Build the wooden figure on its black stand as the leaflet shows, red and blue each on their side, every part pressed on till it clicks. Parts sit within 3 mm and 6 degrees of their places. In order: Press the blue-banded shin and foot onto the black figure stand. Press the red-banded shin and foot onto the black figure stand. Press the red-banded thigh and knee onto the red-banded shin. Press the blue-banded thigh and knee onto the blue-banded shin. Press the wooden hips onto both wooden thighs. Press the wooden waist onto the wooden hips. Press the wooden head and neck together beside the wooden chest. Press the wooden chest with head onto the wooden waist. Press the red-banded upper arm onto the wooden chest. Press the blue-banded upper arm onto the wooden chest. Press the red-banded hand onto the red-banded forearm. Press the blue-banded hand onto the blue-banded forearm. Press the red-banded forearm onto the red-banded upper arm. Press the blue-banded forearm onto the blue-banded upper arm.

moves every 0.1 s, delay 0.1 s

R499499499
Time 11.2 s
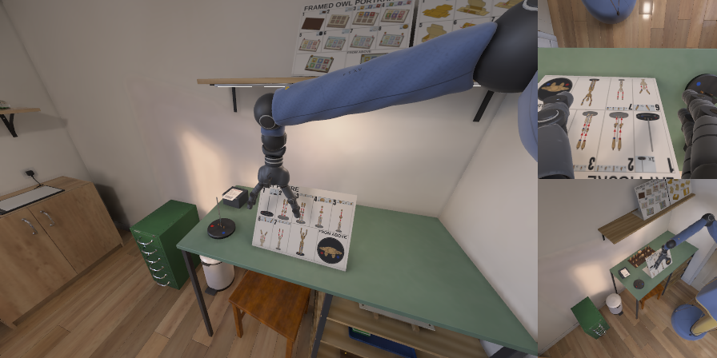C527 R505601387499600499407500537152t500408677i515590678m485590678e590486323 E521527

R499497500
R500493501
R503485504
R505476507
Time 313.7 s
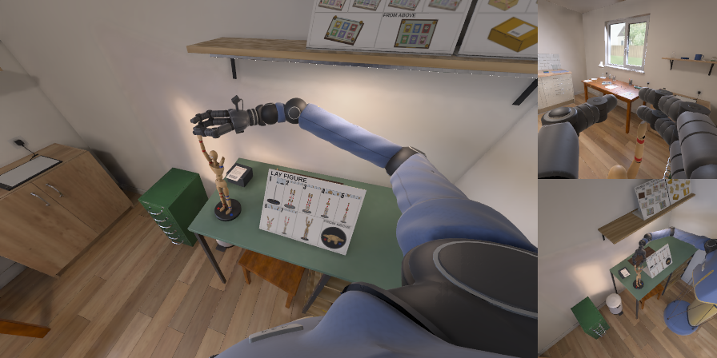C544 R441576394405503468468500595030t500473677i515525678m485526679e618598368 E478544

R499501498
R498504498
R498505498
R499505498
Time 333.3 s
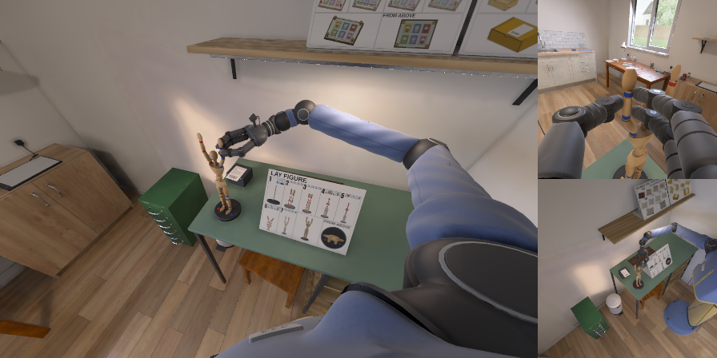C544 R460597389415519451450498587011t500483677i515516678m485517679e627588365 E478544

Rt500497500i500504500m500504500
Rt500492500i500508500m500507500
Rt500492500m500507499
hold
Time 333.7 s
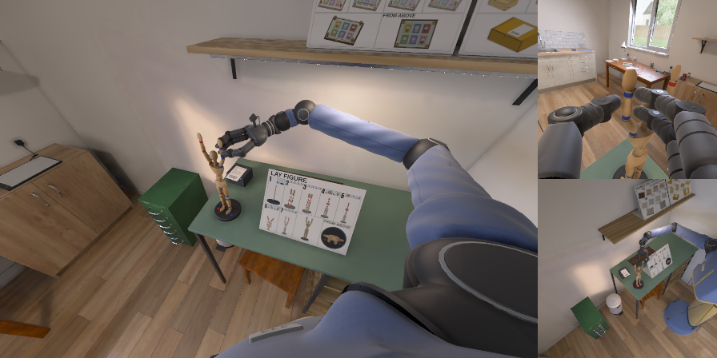C544 R460597389415519451450498587025t500476677i515523678m485523679e627588365 E478544

hold
Ri500501500
Ri500501500
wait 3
R499496499t500497500i500503500m500503500
R499492499500500501500
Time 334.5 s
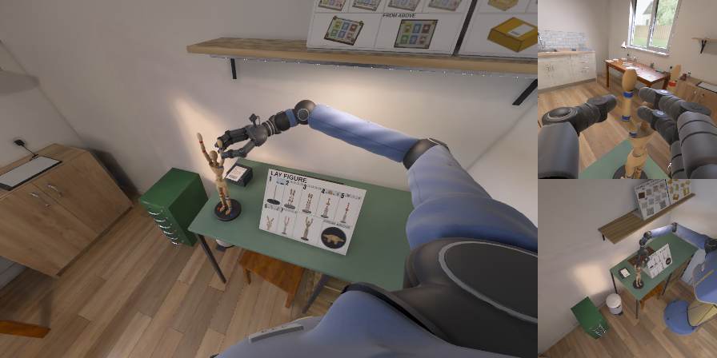C544 R460596389415519451450499587031t500473677i515526678m485526678e627588365 E478544

R499485498499500502500i500502500m500502500
R500479498498499503500
R500474498498499504500e502498499
R499471498498500504500
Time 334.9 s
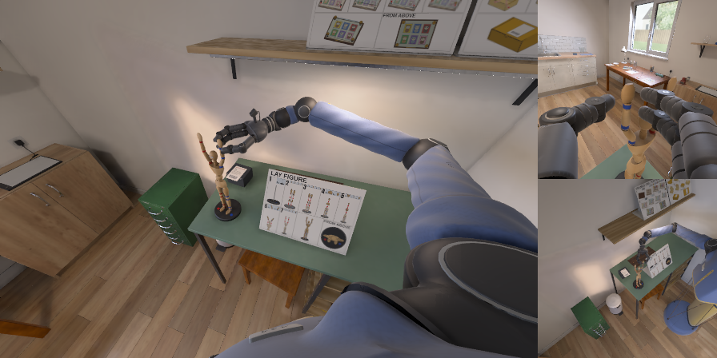C544 R460590389414515450450498586035t500470677i515528678m485528678e627588365 E478544

R499471498498500504500
R499473498498500504500
R500478496498500504500
R502485492498500503500
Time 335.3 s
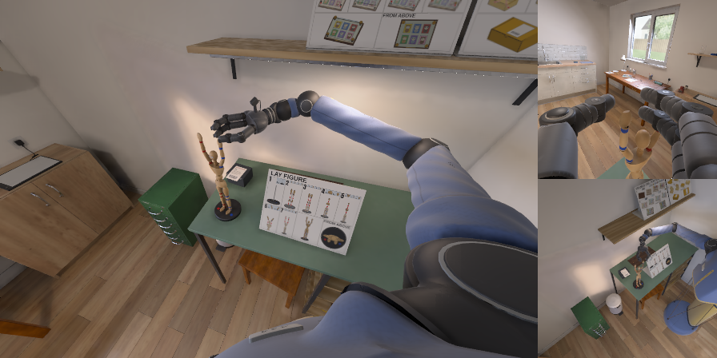C544 R460578389414508450450498587035t500470677i515528678m485528678e627588365 E478544

R505492487498500503500
R507498483
R506500484499500502500
R504500489
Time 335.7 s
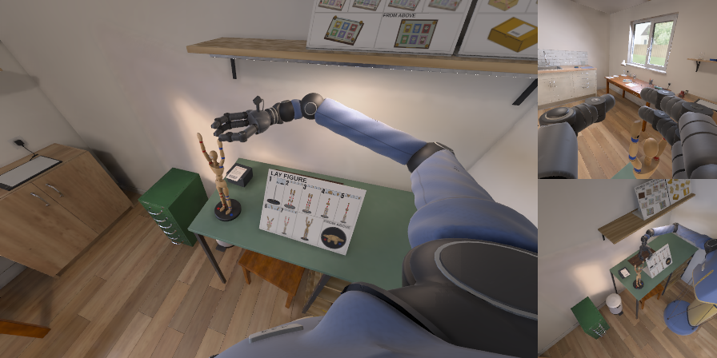C544 R462576384413505450450498587035t500470677i515528678m485528678e631591362 E478544

hold
hold
hold
R500501497
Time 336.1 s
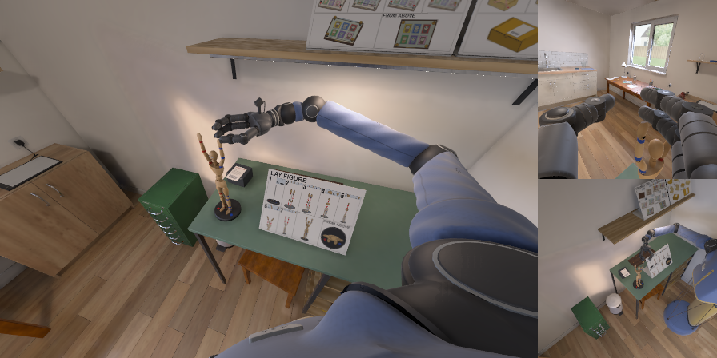C544 R463576383413504450450498587035t500470677i515528678m485528678e632591361 E478544

R500503497
R500504497
R500504498
R500504498
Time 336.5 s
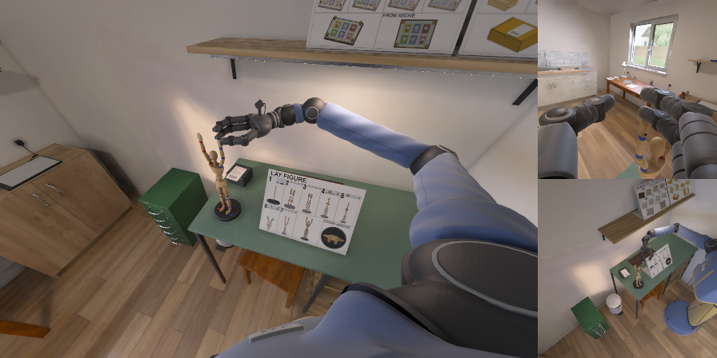C544 R463578382413504450450498587035t500470677i515528678m485528678e632592360 E478544

R499503498
R499502498
R499502499
hold
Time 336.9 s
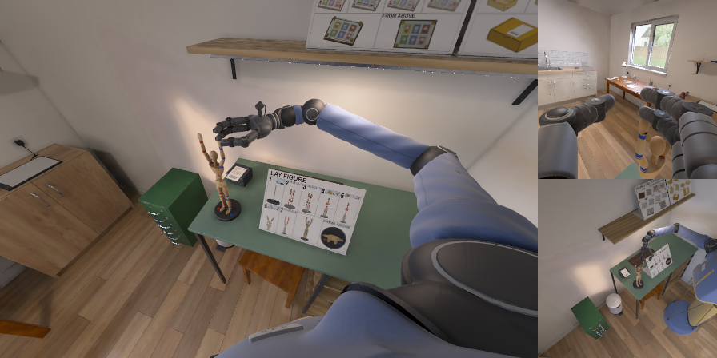C544 R463579383413504450450497587035t500470677i515528678m485528678e632592360 E478544

hold
R499504498
R499506498e503499498
R500508498e504500497
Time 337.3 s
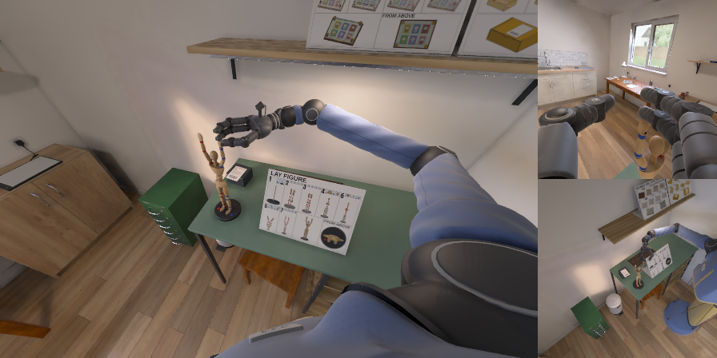C544 R463579383413504450450496587035t500470677i515528678m485528678e633592360 E478544

R500508498e503500498
R499508498m500502501
hold
Rm500503501
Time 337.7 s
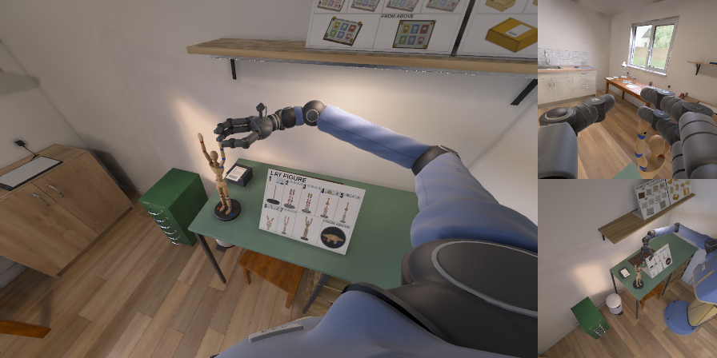C544 R463580383413504450450495587035t500470677i515528678m485527678e633591361 E478544

hold
R498507499m500503501
R497503499
R497500499
R497496499m500503501
